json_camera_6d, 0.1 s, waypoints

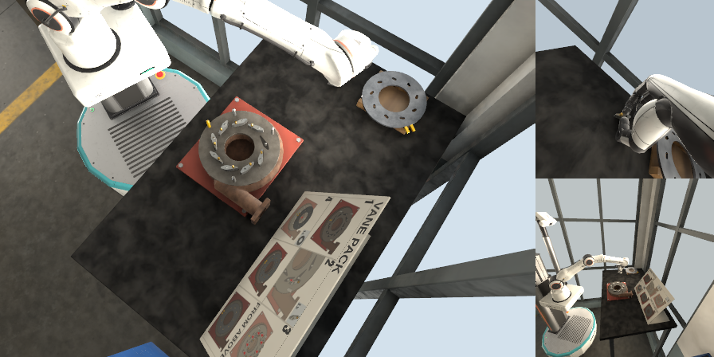R 201 -304 1036, 4 26 96, 44 -87 21, 0, tips 24 51 153, 26 80 156, 10 61 95, -14 57 85, -30 57 77. Base. Camera 881, 0 -32 -95
{"arm": {"position": [0.201, -0.304, 1.036], "rotation": [-0.896, -0.418, 0.150, 0.442, -0.871, 0.215], "gripper": 0.000, "thumb": [0.024, 0.051, 0.153], "index": [0.026, 0.080, 0.156], "middle": [0.010, 0.061, 0.095], "ring": [-0.014, 0.057, 0.085], "little": [-0.030, 0.057, 0.077]}, "base": [0.000, 0.000, 0.000]}

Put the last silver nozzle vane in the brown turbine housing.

{"arm": {"position": [0.198, -0.310, 1.006], "rotation": [-0.896, -0.417, 0.149, 0.441, -0.872, 0.212], "gripper": 0.000, "thumb": [0.025, 0.055, 0.152], "index": [0.027, 0.075, 0.154], "middle": [0.010, 0.062, 0.090], "ring": [-0.014, 0.058, 0.081], "little": [-0.030, 0.059, 0.073]}, "base": [0.000, 0.000, 0.000]}
